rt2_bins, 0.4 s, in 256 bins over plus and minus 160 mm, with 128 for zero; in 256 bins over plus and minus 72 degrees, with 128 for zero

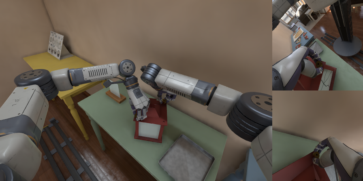R 615 58 972, 0 0 -100, 72 -70 0, 19, tips 15 29 125, 24 62 126, 6 63 125, -10 41 66, -21 39 60. L 467 158 972, 0 0 -100, 55 83 0, 20, tips 15 -29 124, 24 -63 126, 6 -64 125, -10 -40 66, -21 -39 59. Base. Camera 130 31 1409, 73 28 -62, 36 -93 0

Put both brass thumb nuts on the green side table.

0 128 128 130 128 128 154 253 130 143 122 127 121 125 127 121 124 128 128 124 129 129 124 128 128 129 128 128 154 252 130 109 121 127 135 125 127 135 124 128 128 126 129 129 126 128 128 128
